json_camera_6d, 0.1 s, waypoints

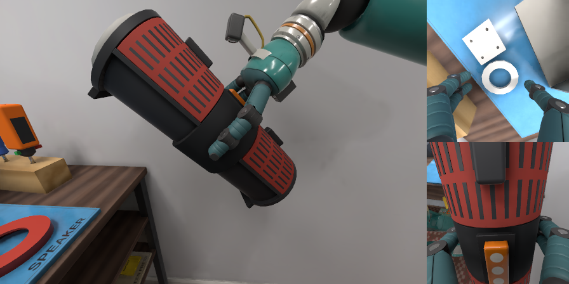R -2 -17 226, -68 71 18, -15 -38 91, 104, tips 0 -62 146, 12 59 147, -12 59 147. L -574 117 272, 1 92 39, -62 31 -72, 92, tips 0 55 146, 12 -54 147, -12 -54 147. Base. Head -9 23. Camera 1077, 0 -92 -39
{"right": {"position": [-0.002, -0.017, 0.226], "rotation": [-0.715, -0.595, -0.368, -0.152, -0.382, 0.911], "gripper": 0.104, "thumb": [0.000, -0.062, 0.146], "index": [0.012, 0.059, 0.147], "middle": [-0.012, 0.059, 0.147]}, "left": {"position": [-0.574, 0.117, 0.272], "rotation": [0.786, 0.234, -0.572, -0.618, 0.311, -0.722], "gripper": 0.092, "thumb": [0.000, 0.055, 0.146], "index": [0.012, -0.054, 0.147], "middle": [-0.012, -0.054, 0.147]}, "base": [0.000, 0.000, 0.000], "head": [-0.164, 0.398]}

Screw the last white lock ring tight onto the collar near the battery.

{"right": {"position": [-0.001, -0.020, 0.224], "rotation": [-0.708, -0.594, -0.381, -0.163, -0.388, 0.907], "gripper": 0.089, "thumb": [0.000, -0.025, 0.145], "index": [0.012, 0.027, 0.147], "middle": [-0.012, 0.028, 0.147]}, "left": {"position": [-0.578, 0.122, 0.272], "rotation": [0.807, 0.225, -0.547, -0.591, 0.313, -0.743], "gripper": 0.093, "thumb": [0.000, 0.055, 0.146], "index": [0.012, -0.054, 0.147], "middle": [-0.012, -0.054, 0.147]}, "base": [0.000, 0.000, 0.001], "head": [-0.164, 0.395]}
